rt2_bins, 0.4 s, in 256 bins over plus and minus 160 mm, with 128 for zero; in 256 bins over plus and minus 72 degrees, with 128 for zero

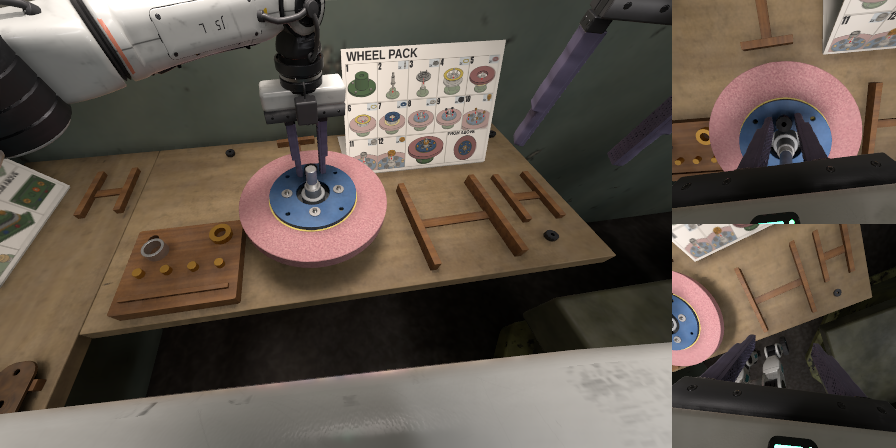R 370 -320 302, 0 0 -100, -45 -89 0, 96. L 535 9 146, 0 0 -100, 12 -99 0, 37. Base. Head -5 54. Camera 143 -7 482, 58 -6 -81, -9 -100 0

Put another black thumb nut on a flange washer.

0 129 121 120 128 128 128 143 127 129 138 128 128 128 172 128 128 128 128 128
